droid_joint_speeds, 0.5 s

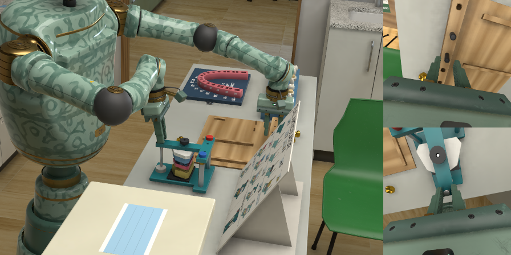R joints 90 15 -93 119 107 -108 128, 357 0 130, 17 3 -98, 20 -98 0, 19. L joints 84 30 -85 52 114 -100 -25, 612 289 80, 0 0 -100, -98 -21 0, 28. Torso joints 361. Base. Camera 1062 -1510 974, -34 83 -44, 92 39 4

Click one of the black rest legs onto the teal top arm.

[-0.01, 0.00, 0.00, 0.00, -0.01, 0.00, 0.00, 0.83, -0.07, -0.06, -0.07, -0.12, -0.05, 0.18, -0.13, 0.75, 0.002, 0.000, 0.000, 0.000]
